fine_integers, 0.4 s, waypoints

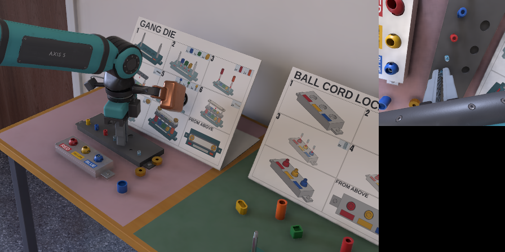R 588 -189 34, 0 0 -100, 98 21 0, 6. Camera -413 -825 837, 77 35 -54, 43 -90 3
58795,-18942,3444,19742,24403,-43,646

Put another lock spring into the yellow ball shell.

58870,-18956,3911,19735,24395,-44,641
